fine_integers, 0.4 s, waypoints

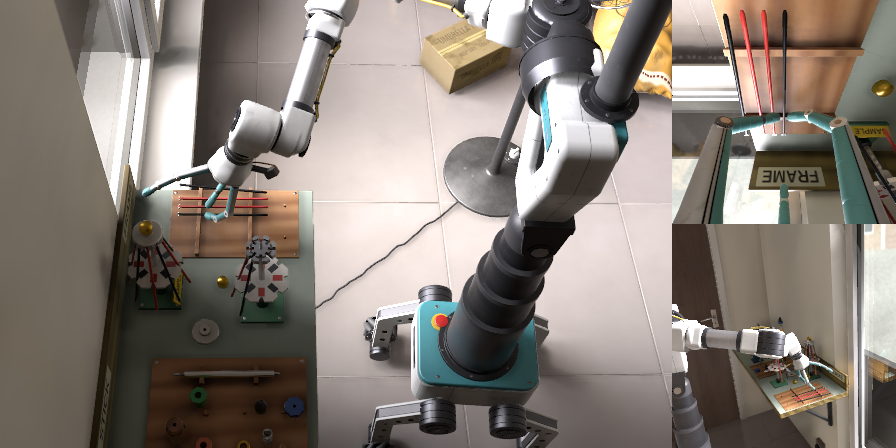R 646 -76 43, 36 3 -93, 39 90 18, 88, tips 0 -14 200, 12 6 200, -108 63 186. Base. Camera 421 857 1493, -3 -53 -84, -100 -5 6
64602,-7580,4283,6090,27125,1574,8838,0,-1358,19959,1170,603,20000,-10811,6278,18578,0,0,0

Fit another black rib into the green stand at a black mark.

64596,-7248,2770,6209,27099,1568,8838,0,-1354,19961,1166,593,20005,-10820,6286,18570,-12,-5,-1
